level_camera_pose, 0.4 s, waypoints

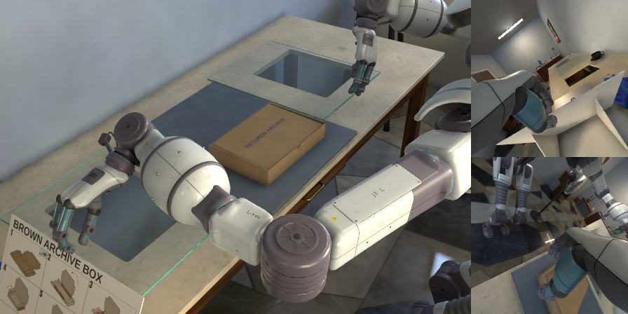R 355 891 1627, -25 96 8, -9 6 -99, 80, tips 21 8 153, 30 108 155, 6 108 154. L -368 814 849, -25 91 -32, 55 41 73, 24, tips 22 -36 153, 30 -80 154, 6 -80 155. Base. Camera 1102, -2 59 81, 100 4 0
R589723657475596508491506401080t500500500i500500500m500500500 L408703462475591468555541573024t500500500i500500500m500500500 B500500500

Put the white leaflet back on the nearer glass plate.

L405713458475591468555541573024t500501500
